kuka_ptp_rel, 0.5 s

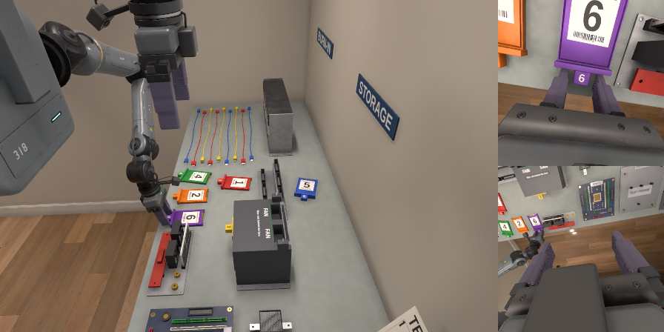R joints 167 13 -135 114 -39 60 -172, 381 -88 597, 0 0 -100, 0 -100 0, 94. L joints 36 64 -112 121 -7 -54 -75, 190 267 17, 21 0 -98, 1 -100 0, 40. Torso joints 685. Base. Camera 496 -559 806, 0 82 -58, 100 -2 -4

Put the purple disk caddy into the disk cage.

L: PTP_REL {A1 -0.01, A2 0.07, A3 0.02, A4 0.15, A5 -0.02, A6 -0.09, A7 -0.01}
L: GRIP(13.8)
